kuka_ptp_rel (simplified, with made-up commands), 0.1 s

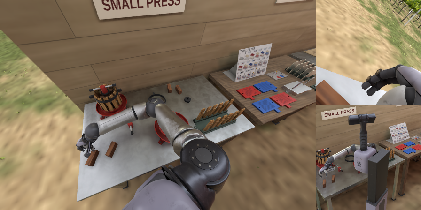R joints 71 19 86 89 -121 -45 39, 480 142 100, -13 13 -98, 72 69 -1, 40, tips 13 13 104, 20 66 105, 5 66 105, -8 34 56. Torso joints 845. Base. Head -40 52. Camera 109 -48 711, 47 -39 -79, -64 -77 0

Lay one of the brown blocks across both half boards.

PTP_REL {A1 0.01, A2 -0.05, A3 -0.01, A4 -0.04, A5 0.00, A6 -0.01, A7 0.01}
GRIP(40.8)
